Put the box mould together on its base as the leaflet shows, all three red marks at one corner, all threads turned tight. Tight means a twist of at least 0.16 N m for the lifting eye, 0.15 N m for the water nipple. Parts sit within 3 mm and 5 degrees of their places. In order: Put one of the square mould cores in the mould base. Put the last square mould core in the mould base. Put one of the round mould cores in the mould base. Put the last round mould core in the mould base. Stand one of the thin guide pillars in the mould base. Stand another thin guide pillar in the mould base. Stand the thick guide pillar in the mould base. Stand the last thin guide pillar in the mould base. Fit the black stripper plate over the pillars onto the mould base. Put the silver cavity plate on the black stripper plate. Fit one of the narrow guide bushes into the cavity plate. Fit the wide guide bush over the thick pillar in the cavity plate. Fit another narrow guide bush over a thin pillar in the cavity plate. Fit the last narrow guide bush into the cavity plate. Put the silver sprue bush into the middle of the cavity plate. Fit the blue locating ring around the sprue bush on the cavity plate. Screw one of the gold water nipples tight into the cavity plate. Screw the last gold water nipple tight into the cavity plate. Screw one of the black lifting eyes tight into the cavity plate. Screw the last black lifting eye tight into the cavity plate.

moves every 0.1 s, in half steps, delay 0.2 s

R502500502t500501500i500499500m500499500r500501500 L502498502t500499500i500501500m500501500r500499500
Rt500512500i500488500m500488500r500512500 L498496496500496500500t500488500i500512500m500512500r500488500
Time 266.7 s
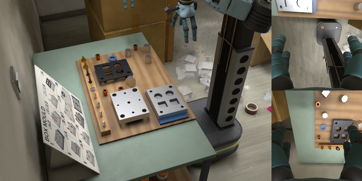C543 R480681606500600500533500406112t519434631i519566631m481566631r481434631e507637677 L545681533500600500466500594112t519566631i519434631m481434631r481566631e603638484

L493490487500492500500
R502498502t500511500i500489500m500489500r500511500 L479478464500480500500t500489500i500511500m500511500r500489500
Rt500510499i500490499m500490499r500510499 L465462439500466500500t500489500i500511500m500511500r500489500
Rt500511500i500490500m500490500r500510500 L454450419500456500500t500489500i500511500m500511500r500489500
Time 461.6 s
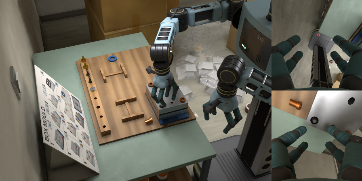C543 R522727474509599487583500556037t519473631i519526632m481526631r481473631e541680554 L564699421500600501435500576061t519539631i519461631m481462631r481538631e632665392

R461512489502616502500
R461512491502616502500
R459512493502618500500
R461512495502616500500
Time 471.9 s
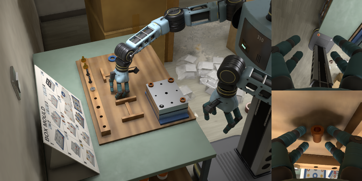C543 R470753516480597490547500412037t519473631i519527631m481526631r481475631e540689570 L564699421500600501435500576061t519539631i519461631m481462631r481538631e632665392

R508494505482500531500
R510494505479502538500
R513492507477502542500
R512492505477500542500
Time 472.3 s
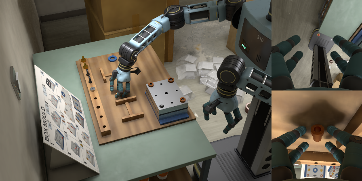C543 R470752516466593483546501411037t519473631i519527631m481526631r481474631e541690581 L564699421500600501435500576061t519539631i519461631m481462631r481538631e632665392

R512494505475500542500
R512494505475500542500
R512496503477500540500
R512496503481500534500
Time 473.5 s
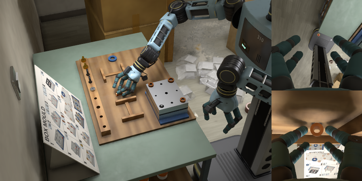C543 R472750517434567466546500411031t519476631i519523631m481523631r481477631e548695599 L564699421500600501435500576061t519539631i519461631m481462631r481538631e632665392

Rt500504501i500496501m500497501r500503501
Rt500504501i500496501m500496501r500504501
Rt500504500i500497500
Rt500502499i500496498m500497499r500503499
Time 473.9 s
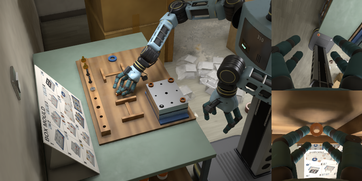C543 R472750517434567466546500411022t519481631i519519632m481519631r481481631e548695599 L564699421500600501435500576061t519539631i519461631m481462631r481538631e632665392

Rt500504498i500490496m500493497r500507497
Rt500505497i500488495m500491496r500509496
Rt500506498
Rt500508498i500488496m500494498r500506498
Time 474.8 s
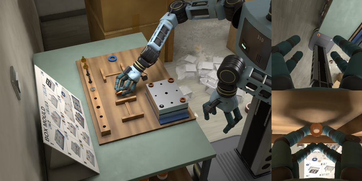C543 R472750517434567466546500411019t519482631i519517631m481507628r481493628e548695599 L564699421500600501435500576061t519539631i519461631m481462631r481538631e632665392

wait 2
R502484500
R502470500
R500454502502496498500
R500450502504490494500e494468504
R498454504507478487500e490456501
R498462502513466481500e487458493
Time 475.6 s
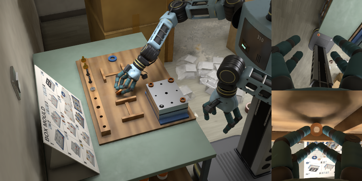C543 R472746517435567466547500412019t519482631i519517631m481507628r481493628e548692600 L564699421500600501435500576061t519539631i519461631m481462631r481538631e632665392

R494474504520452474500
R494484502524440470500
R496490500530432470500
R500494498532428471500
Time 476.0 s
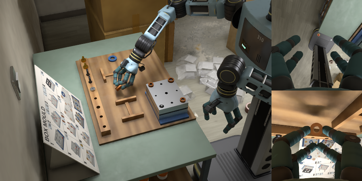C543 R472741518450577461563501422019t519482631i519517631m481507628r481493628e546686598 L564699421500600500435500576061t519539631i519461631m481462631r481538631e632665392

R504496496536426475500
R506498498538426477500
R508496497541426481500
R508498499543428487500
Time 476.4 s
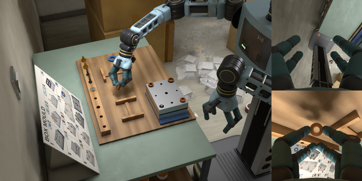C543 R471741518479590462588501452019t519482631i519517631m481507628r481493628e541684586 L564699421500600500435500576061t519539631i519461631m481462631r481538631e632665392

R510500501546428492500
R512500503548428496500
R514502505550428502500
R515502507549428506500
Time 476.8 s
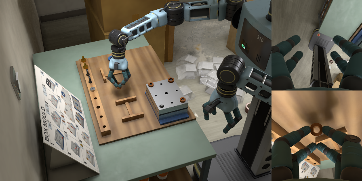C543 R473741518498598480600500491019t519482631i519517631m481507628r481493628e539682566 L564699421500600500435500576061t519539631i519461631m481462631r481538631e632665392

R515504509549428512500
R515502513547428516500
R515504515546428521500
R516504519542430523500
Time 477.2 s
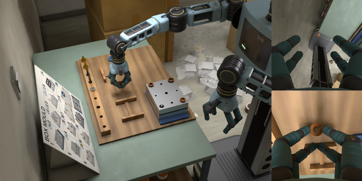C543 R474742519498600506595500531019t519482631i519517631m481507628r481493628e541680556 L564699421500600501435500576061t519539631i519461631m481462631r481538631e632665392

R514508519538430525500
R514510519532434528500
R511522517526442526500
R509530515520452523500
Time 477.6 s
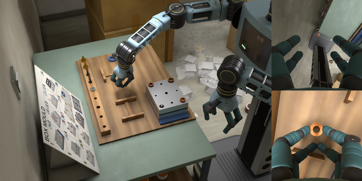C543 R476743521478595524575500566019t519482631i519517631m481507628r481493628e539678565 L564699421500600501435500576061t519539631i519461631m481462631r481538631e632665392

R507536511513466515500
R507532508507480510500
R504522506502490504500
hold
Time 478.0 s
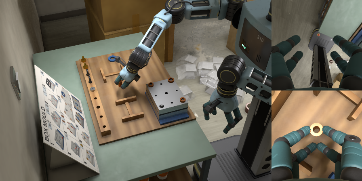C543 R476747524460588527556500583019t519482631i519517631m481507628r481493628e539678571 L564699421500600501435500576061t519539631i519461631m481462631r481538631e632665392

hold
hold
hold
R502500502i500489497m500500501r500500501
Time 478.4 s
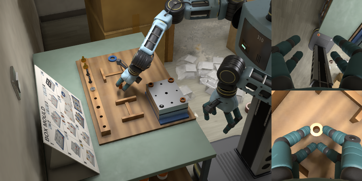C543 R476749524459587526553500585019t519482631i519517631m481507628r481493628e539678571 L564699421500600501435500576061t519539631i519461631m481462631r481538631e632665392

R502506502500500498500t500507498i500490497m500501500r500499500
R502510504500500496500t500506498
R500512504i500490497m500501500r500499500
R500512504
R502510502
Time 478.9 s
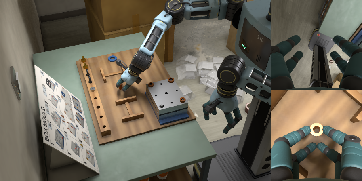C543 R476751524460588526553499585019t519482631i519518631m481508628r481492628e539679571 L564699421500600501435500576061t519539631i519461631m481462631r481538631e632665392

Rt500505498
Ri500491497r500499500
hold
hold
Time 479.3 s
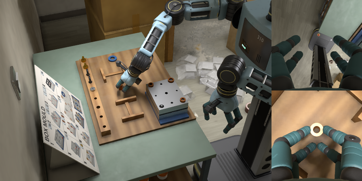C543 R477752524460588526553499585019t519482630i519518631m481509628r481492628e539680570 L564699421500600501435500576061t519539631i519461631m481462631r481538631e632665392

hold
hold
R502498502498500496500
R502498502496500494500
R502498502493500490500
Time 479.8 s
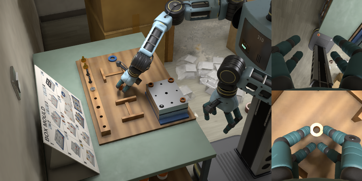C543 R477752524460588526553499585019t519482630i519518631m481509628r481491628e539680570 L564699421500600501435500576061t519539631i519461631m481462631r481538631e632665392

R502498502493500490500
R502498500493500490500
R502498500493500490500
hold
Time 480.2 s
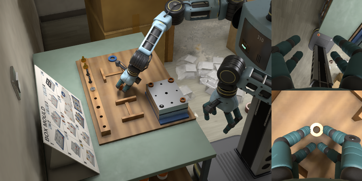C543 R477752524465591524553499585019t519482630i519518631m481509628r481491628e539680571 L564699421500600501435500576061t519539631i519461631m481462631r481538631e632665392

hold
hold
hold
R502500502t500502499i500495498
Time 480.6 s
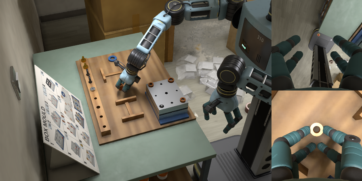C543 R477752524468592521553499585019t519482630i519518631m481509628r481491628e539680571 L564699421500600501435500576061t519539631i519461631m481462631r481538631e632665392

Rt500500501i500499500
Rt500498500i500502500m500502500r500498500
Rt500496500i500504500m500505500r500495500
Rt500492500i500508500m500512502r500489502
Rm500513502r500487502
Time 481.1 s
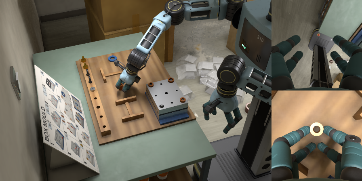C543 R477752524468592521553499585024t519480631i519520631m481510628r481489628e539680571 L564699421500600501435500576061t519539631i519461631m481462631r481538631e632665392

Rt500496500m500512502r500489502
Ri500502500r500492502
Rm500505501
Rr500497501
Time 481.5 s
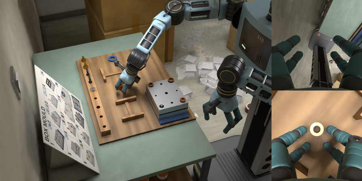C543 R477752524468592521553499585036t519474631i519526631m481523630r481477630e539680571 L564699421500600501435500576061t519539631i519461631m481462631r481538631e632665392

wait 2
R502488502
R502474502
R502450502
R502428502
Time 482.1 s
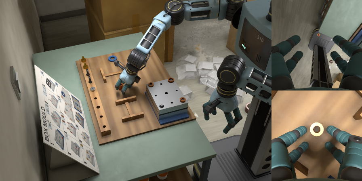C543 R477751524468592521553499585036t519474631i519526631m481525631r481475631e539679571 L564699421500600501435500576061t519539631i519461631m481462631r481538631e632665392

R504410502
R502400502i500498499r500501499
R502398502i500499500r500499500
R502406504r500499500
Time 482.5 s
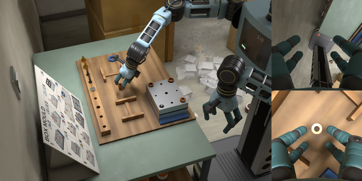C543 R477740524468592521553499585036t519474631i519526631m481525631r481474631e539674574 L564699421500600501435500576061t519539631i519461631m481462631r481538631e632665392

R502426504r500499500
R502448502
R502470502
hold
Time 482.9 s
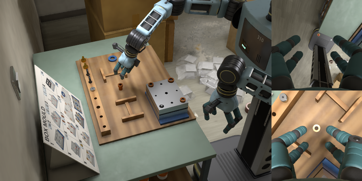C543 R477726524468592521553499585035t519474631i519526631m481525631r481474631e540668574 L564699421500600501435500576061t519539631i519461631m481462631r481538631e632665392

hold
hold
hold
B500497503
